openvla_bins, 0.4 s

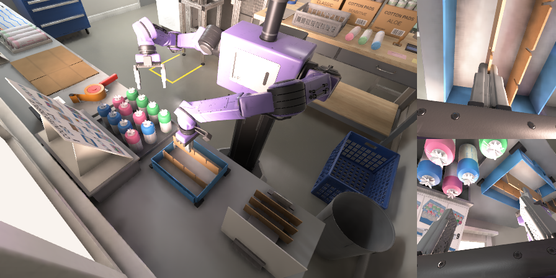R -241 -228 861, 4 94 33, 99 -9 14, 94. L -85 40 884, -5 63 77, -64 58 -51, 2. Base. Camera 808, 5 -63 -77

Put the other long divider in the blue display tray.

128 128 128 128 128 128 255 127 145 150 128 128 128 0 128 128 128
